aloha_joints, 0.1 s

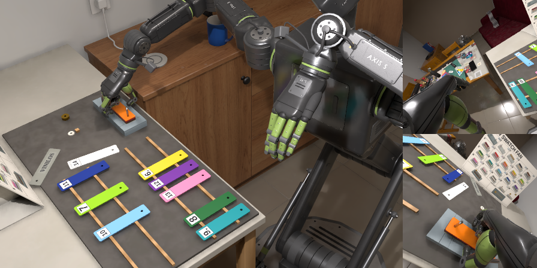R joints 80 118 -92 110 88 -42 4, 292 -578 880, -2 0 -100, 98 -20 -2, 30, tips 16 16 107, 16 78 107, 6 43 74, -10 40 66, -21 39 60. L joints 131 36 -78 114 99 -101 80, 365 92 1192, 0 0 -100, -100 0 0, 96, tips 15 12 123, 21 -106 124, 4 -106 125, -13 -107 122, -28 -104 102. Torso joints 360. Base. Camera 1088 570 1945, -53 -54 -65, -67 74 -6
[2.284, 0.621, -1.369, 1.997, 1.723, -1.767, 1.398, 1.00, 0.015, 0.012, 0.123, 0.021, -0.106, 0.124, 0.004, -0.106, 0.125, -0.013, -0.107, 0.122, -0.028, -0.104, 0.102, 1.395, 2.059, -1.612, 1.915, 1.530, -0.735, 0.076, 0.31, 0.016, 0.016, 0.107, 0.016, 0.078, 0.107, 0.006, 0.043, 0.074, -0.010, 0.040, 0.066, -0.021, 0.039, 0.060, 0.360, 0.000, 0.000, 0.000]

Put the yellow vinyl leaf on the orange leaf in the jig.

[2.284, 0.621, -1.369, 1.997, 1.723, -1.767, 1.398, 1.00, 0.015, 0.012, 0.123, 0.021, -0.106, 0.124, 0.004, -0.106, 0.125, -0.013, -0.107, 0.122, -0.028, -0.104, 0.102, 1.395, 2.063, -1.603, 1.917, 1.535, -0.743, 0.074, 0.31, 0.016, 0.016, 0.107, 0.016, 0.078, 0.107, 0.006, 0.043, 0.073, -0.010, 0.040, 0.066, -0.021, 0.039, 0.060, 0.360, 0.000, 0.000, 0.000]
